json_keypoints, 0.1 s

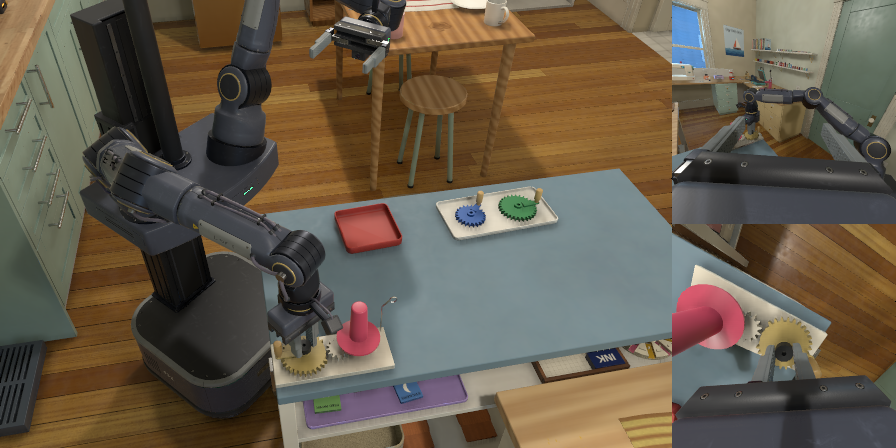R 650 -281 915, 0 0 -100, -16 -99 0, 25. L 425 122 1240, 15 -99 -7, -99 -16 4, 110. Base. Camera 1086 -740 1786, -46 58 -68, 79 61 -1
{"right": {"points": [650.0, -281.0, 1035.3, 653.5, -258.7, 915.4, 646.5, -302.7, 915.3]}, "left": {"points": [406.8, 240.5, 1248.3, 360.9, 112.2, 1242.1, 489.3, 132.3, 1237.5]}, "base": [0.0, 0.0, 0.000]}

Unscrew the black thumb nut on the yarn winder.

{"right": {"points": [651.2, -279.2, 1034.3, 656.4, -249.6, 914.4, 647.2, -308.4, 914.2]}, "left": {"points": [407.4, 240.9, 1248.1, 361.5, 112.5, 1241.9, 489.8, 132.6, 1237.3]}}
